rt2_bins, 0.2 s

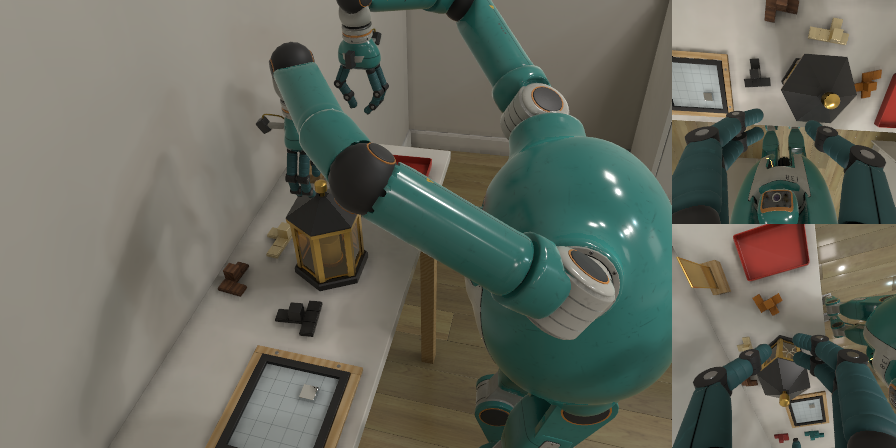R 379 -297 316, 0 0 -100, -94 33 0, 23, tips 0 -23 145, 12 18 146, -12 18 146. L 447 -47 300, 0 0 -100, -15 -99 0, 45, tips 0 32 145, 12 -30 147, -12 -30 147. Base. Camera 191 852 984, 18 -74 -65, -98 -15 -10

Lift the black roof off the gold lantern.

0 124 108 120 127 128 155 206 128 130 128 128 128 128 128 128 128 127 95 120 129 129 123 159 128 128 128 128 128 128 128 128 128 128 128 128
